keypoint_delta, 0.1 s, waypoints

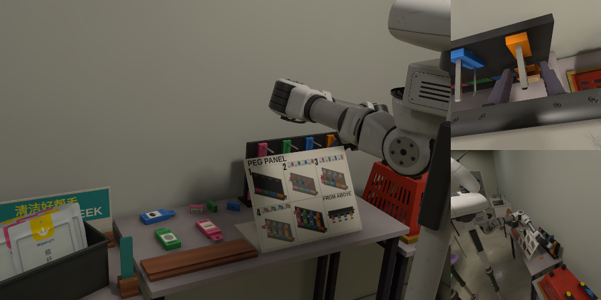R 400 525 1505, -32 69 65, 90 1 44, 47. Base. Camera 702, 1 34 94, 100 -4 0

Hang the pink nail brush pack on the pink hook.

R517454458501502500501502500 B500500500
